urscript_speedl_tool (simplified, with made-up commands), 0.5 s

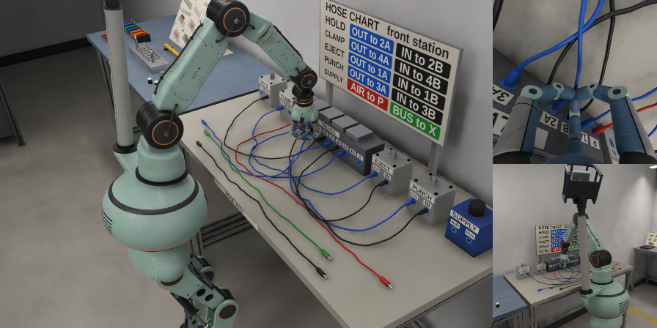R 152 963 1571, 5 100 8, -70 -2 72, 0, tips 0 -8 134, 7 5 133, -7 4 134. Base. Camera 1004, -4 56 83, 100 7 0

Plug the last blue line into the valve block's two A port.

speedl(in_tool([-0.010, -0.004, -0.004, 0.06, -0.28, -0.03]), a=5)
rq_move(204)
set_thumb([0.000, 0.000, 0.000])
set_index([0.000, 0.000, 0.000])
set_middle([0.000, 0.000, 0.000])
set_base([0.000, 0.000, 0.000])
